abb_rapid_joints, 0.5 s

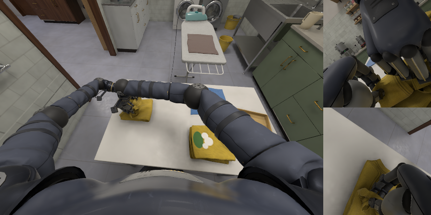R joints 70 -14 -92 62 66 -71 3, 456 185 60, -4 -41 -91, 26 88 -40, 2, tips 17 40 124, 22 57 126, 4 56 125, -13 51 122, -28 51 109. L joints 54 36 -68 49 142 -78 -105, 558 177 62, -5 -55 -83, 5 83 -55, 0, tips 16 -43 122, 20 -59 126, 4 -58 125, -13 -51 122, -28 -53 109. Torso joints 734. Base. Head 0 57. Camera 120 0 631, 54 0 -84, 0 -100 0
T_ROB_R: MoveAbsJ [69.5,-13.8,-92.0,62.3,66.1,-70.6,2.7], vmax, fine, tool0;
T_ROB_R: g_MoveTo 1.6;
T_ROB_R: Set_thumb [16.7,39.8,123.7];
T_ROB_R: Set_index [22.4,56.8,125.8];
T_ROB_R: Set_middle [4.0,56.1,125.2];
T_ROB_R: Set_ring [-12.7,51.1,122.3];
T_ROB_R: Set_little [-27.5,51.4,109.3];
T_ROB_L: MoveAbsJ [53.7,36.0,-67.8,48.6,141.6,-77.9,-105.3], vmax, fine, tool0;
T_ROB_L: g_MoveTo 0.2;
T_ROB_L: Set_thumb [16.3,-43.1,122.4];
T_ROB_L: Set_index [20.4,-58.9,126.1];
T_ROB_L: Set_middle [4.0,-57.7,125.4];
T_ROB_L: Set_ring [-12.7,-50.6,121.7];
T_ROB_L: Set_little [-27.9,-53.4,108.9];
Set_torso [733.6];
Set_base [0.0,0.0,0.0];
Set_head [0.0,57.2];

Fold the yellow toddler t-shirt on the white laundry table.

T_ROB_R: MoveAbsJ [68.5,-14.5,-93.0,60.2,65.7,-70.8,1.8], vmax, fine, tool0;
T_ROB_R: g_MoveTo 0.0;
T_ROB_R: Set_thumb [18.7,67.2,110.5];
T_ROB_R: Set_index [20.1,40.4,118.6];
T_ROB_R: Set_middle [4.8,48.1,121.3];
T_ROB_R: Set_ring [-12.1,50.0,121.1];
T_ROB_R: Set_little [-27.6,52.1,109.3];
T_ROB_L: MoveAbsJ [52.5,33.6,-66.8,44.6,142.2,-79.5,-107.9], vmax, fine, tool0;
T_ROB_L: g_MoveTo 0.0;
T_ROB_L: Set_thumb [18.3,-64.9,111.7];
T_ROB_L: Set_index [19.8,-40.4,118.6];
T_ROB_L: Set_middle [4.4,-49.4,121.5];
T_ROB_L: Set_ring [-12.7,-51.0,121.7];
T_ROB_L: Set_little [-27.8,-53.3,108.9];
Set_head [-0.1,57.2];
